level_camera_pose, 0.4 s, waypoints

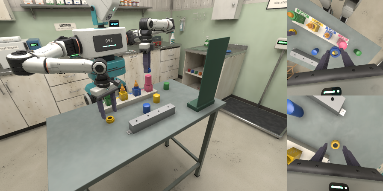R -199 430 585, 0 100 1, -58 1 -81, 66. L 14 276 831, 0 100 1, 32 -1 95, 46. Base. Camera 485, -2 49 87, 100 3 0
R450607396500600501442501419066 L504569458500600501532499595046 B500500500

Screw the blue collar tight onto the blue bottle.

R450610396500600500448500415066 L486580455500600500487500599036
